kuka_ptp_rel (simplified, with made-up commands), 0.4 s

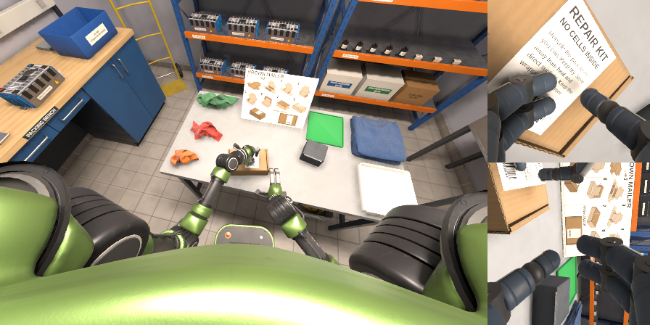R joints -41 -35 134 -21 -75 41, 392 -109 179, 95 3 -31, 31 1 95, 14, tips 0 -16 146, 12 15 147, -12 15 146. L joints -22 -6 105 35 -37 142, 515 -24 95, 34 -33 -88, 64 -61 47, 20, tips 0 19 145, 12 -19 146, -12 -18 147. Torso joints 703. Base. Camera 93 4 868, 45 3 -89, 6 -100 0

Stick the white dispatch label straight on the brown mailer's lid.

R: GRIP(13.8)
L: PTP_REL {A1 -0.01, A2 -0.12, A3 0.52, A4 -0.30, A5 -0.32, A6 0.37}
L: GRIP(20.1)
L: SET_middle({middle_x 0.0, middle_y -1.0, middle_z 0.4})
